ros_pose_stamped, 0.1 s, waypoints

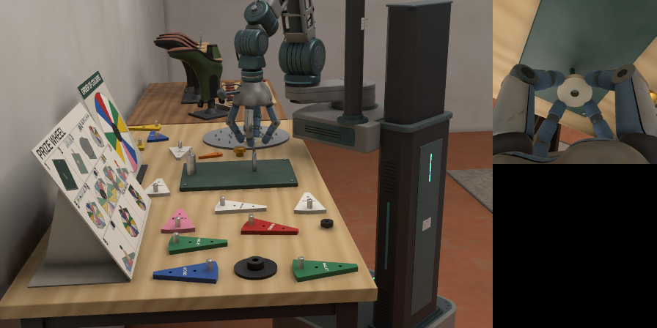R 90 415 110, 1 0 -100, 56 -83 0, 47, tips 0 -33 157, 33 0 157, 0 33 157, -33 0 157. Base. Camera -1088 1562 552, 69 -66 -30, -69 -72 -3
pose: {position: {x: 0.0901, y: 0.4154, z: 0.1102}, orientation: {x: -0.957, y: -0.291, z: -0.004, w: 0.000}}
gripper: {position: 0.0470}
thumb: {thumb_x: 0.0000, thumb_y: -0.0333, thumb_z: 0.1570}
index: {index_x: 0.0333, index_y: 0.0000, index_z: 0.1570}
middle: {middle_x: 0.0000, middle_y: 0.0328, middle_z: 0.1571}
ring: {ring_x: -0.0328, ring_y: 0.0000, ring_z: 0.1572}
base: {forward: 0.0000, left: 0.0000, turn_left: 0.000}

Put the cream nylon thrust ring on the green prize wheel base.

pose: {position: {x: 0.0842, y: 0.4185, z: 0.1107}, orientation: {x: -0.955, y: -0.298, z: -0.001, w: 0.002}}
gripper: {position: 0.0321}
thumb: {thumb_x: 0.0000, thumb_y: -0.0260, thumb_z: 0.1550}
index: {index_x: 0.0221, index_y: 0.0000, index_z: 0.1534}
middle: {middle_x: 0.0000, middle_y: 0.0210, middle_z: 0.1532}
ring: {ring_x: -0.0203, ring_y: 0.0000, ring_z: 0.1529}
base: {forward: 0.0001, left: 0.0000, turn_left: 0.000}
